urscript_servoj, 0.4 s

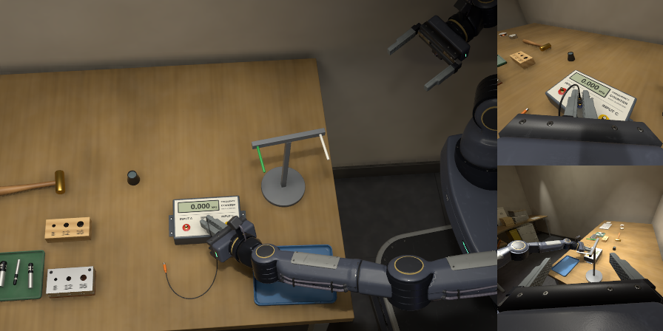R joints 30 -45 -20 140 56 61 74, 280 -270 1192, 89 40 -22, 41 -91 1, 110. L joints -4 96 38 23 6 30 93, 776 -135 868, 49 -76 -43, -86 -49 -13, 8. Torso joints 528. Camera 831 564 2423, -10 -47 -88, -98 20 1
servoj([0.5209, -0.7899, -0.3498, 2.4355, 0.9794, 1.0649, 1.2932]) # right
rq_move(0) # right
servoj([-0.0704, 1.6835, 0.6653, 0.3989, 0.0974, 0.5256, 1.6200]) # left
rq_move(236) # left
set_torso([0.528])

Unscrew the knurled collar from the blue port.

servoj([0.5207, -0.7894, -0.3516, 2.4352, 0.9790, 1.0655, 1.2924]) # right
servoj([-0.0545, 1.6366, 0.6363, 0.5514, 0.1157, 0.3334, 1.6991]) # left
rq_move(255) # left
